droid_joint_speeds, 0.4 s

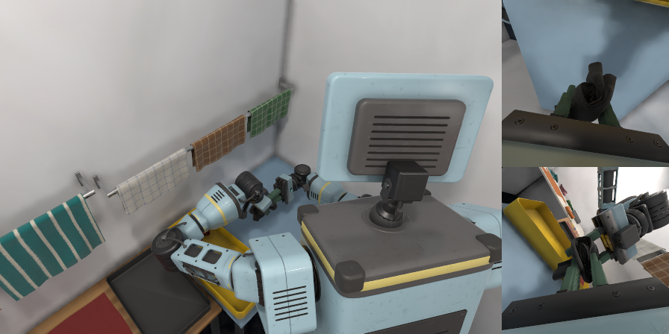R joints 69 -13 -30 34 104 -95 8, 464 143 169, -54 84 0, 21 14 97, 18. L joints 75 50 -63 119 -110 78 4, 451 168 151, 20 -32 -93, 85 53 -1, 37. Torso joints 463. Base. Camera -264 391 1099, 70 -17 -70, -21 -98 2

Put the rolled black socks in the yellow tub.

[0.00, 0.00, 0.00, 0.00, 0.00, 0.00, 0.00, 0.78, 0.00, 0.00, 0.00, 0.01, 0.00, 0.01, 0.01, 0.69, 0.000, 0.000, 0.000, 0.000]
